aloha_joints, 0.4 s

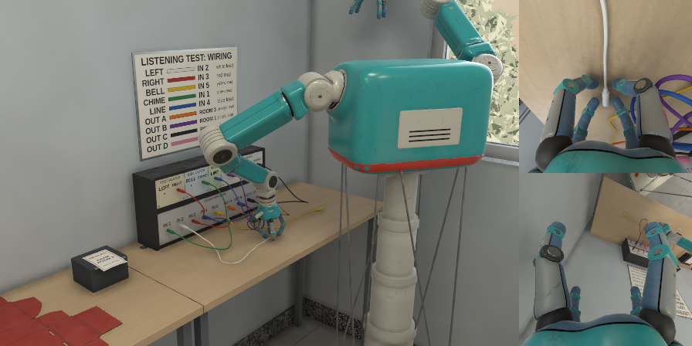R joints 136 27 -88 28 124 -115 -62, 480 -90 1518, 14 10 -98, -17 98 7, 126, tips 0 -73 123, 72 0 123, 0 72 123, -72 0 123. L joints 7 66 -59 113 40 -49 -41, 243 346 775, 11 -14 -98, 11 99 -13, 30, tips 0 22 123, 22 0 123, 0 -22 123, -23 0 123. Torso joints 579. Base. Camera -1316 776 1485, 93 -23 -29, -24 -97 -1
[0.117, 1.152, -1.031, 1.974, 0.694, -0.856, -0.723, 0.24, 0.000, 0.022, 0.123, 0.022, 0.000, 0.123, 0.000, -0.022, 0.123, -0.023, 0.000, 0.123, 2.366, 0.469, -1.528, 0.480, 2.161, -2.002, -1.087, 1.00, 0.000, -0.073, 0.123, 0.072, 0.000, 0.123, 0.000, 0.072, 0.123, -0.072, 0.000, 0.123, 0.579, 0.000, 0.000, 0.000]

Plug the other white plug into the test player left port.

[0.117, 1.148, -1.033, 1.966, 0.698, -0.848, -0.727, 0.18, 0.000, 0.019, 0.123, 0.018, 0.000, 0.124, 0.000, -0.018, 0.123, -0.018, 0.000, 0.123, 2.366, 0.462, -1.530, 0.467, 2.160, -2.006, -1.093, 1.00, 0.000, -0.073, 0.123, 0.072, 0.000, 0.123, 0.000, 0.072, 0.123, -0.072, 0.000, 0.123, 0.579, 0.000, 0.000, 0.000]
